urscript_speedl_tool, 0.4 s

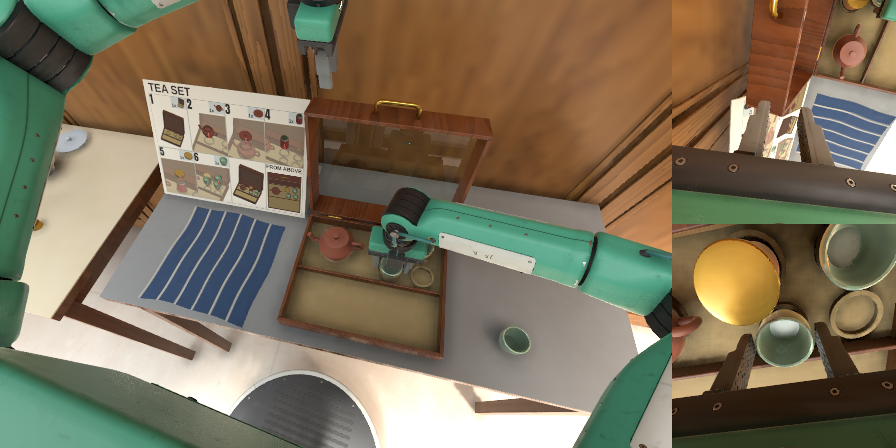R 112 656 292, 0 100 -1, 98 0 -22, 59. L -20 299 475, 3 99 15, -21 15 -97, 28. Base. Camera 1507, -2 85 52, 100 2 0

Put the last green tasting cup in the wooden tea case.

speedl(in_tool([-0.015, 0.040, -0.094, 0.00, -0.01, 0.02]), a=5) # right
rq_move(109) # right
speedl(in_tool([-0.001, 0.000, 0.000, 0.00, 0.00, 0.00]), a=5) # left
rq_move(190) # left
set_base([0.000, 0.000, 0.000])
